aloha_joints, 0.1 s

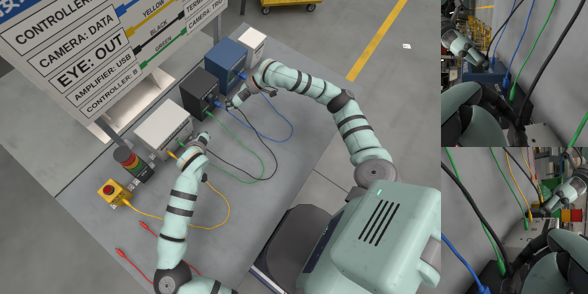R joints 64 65 -29 91 115 -74 -49, 632 -234 105, 57 0 -82, 0 100 0, 7, tips 15 25 91, 15 50 92, 6 38 53. L joints 93 39 -61 86 89 -60 -17, 632 -29 102, 58 0 -82, 0 100 -1, 6, tips 15 -25 90, 15 -51 91, 6 -38 52. Torso joints 165. Base. Camera 378 177 821, 22 -32 -92, -79 -61 2
[1.625, 0.680, -1.069, 1.507, 1.551, -1.043, -0.288, 0.08, 0.015, -0.025, 0.090, 0.015, -0.051, 0.091, 0.006, -0.038, 0.052, 1.126, 1.129, -0.512, 1.591, 2.015, -1.297, -0.858, 0.08, 0.015, 0.025, 0.091, 0.015, 0.050, 0.092, 0.006, 0.038, 0.053, 0.165, 0.000, 0.000, 0.000]

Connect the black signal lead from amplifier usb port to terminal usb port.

[1.630, 0.670, -1.072, 1.500, 1.549, -1.046, -0.284, 0.00, 0.015, -0.030, 0.088, 0.016, -0.045, 0.089, 0.006, -0.037, 0.053, 1.118, 1.133, -0.506, 1.587, 2.022, -1.296, -0.868, 0.00, 0.015, 0.031, 0.089, 0.016, 0.044, 0.089, 0.006, 0.038, 0.053, 0.165, 0.000, -0.027, 0.000]
